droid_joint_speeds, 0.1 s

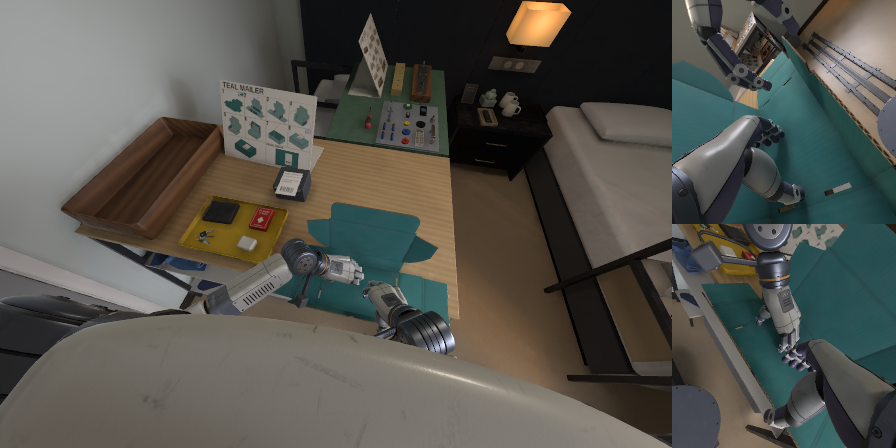R joints -28 13 -31 136 -4 -72 7, 263 -58 973, -7 4 -100, 89 45 -5, 76, tips 15 2 124, 21 93 126, 4 93 125, -12 93 122, -28 94 107. L joints 1 26 -39 109 41 -59 -51, 357 45 897, 19 1 -98, -8 100 0, 80, tips 14 0 125, 19 -96 125, 4 -94 125, -12 -95 122, -27 -96 107. Torso joints 904. Base. Head 11 57. Camera 114 12 1602, 53 11 -84, 20 -98 0

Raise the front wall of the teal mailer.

[0.19, 0.05, -0.29, -0.24, -0.44, -0.23, 0.51, 0.11, 0.000, -0.016, 0.000, 0.000, 0.016, 0.000, 0.000, 0.015, 0.000, 0.000, 0.016, 0.000, 0.000, 0.000, 0.000, 0.00, -0.01, -0.01, -0.03, 0.00, 0.02, -0.02, 0.18, 0.000, 0.000, 0.000, 0.000, 0.000, 0.000, 0.000, 0.000, 0.000, 0.000, 0.000, 0.000, 0.000, 0.000, 0.000, 0.009, 0.000, 0.000, 0.00, 0.00, 0.00]
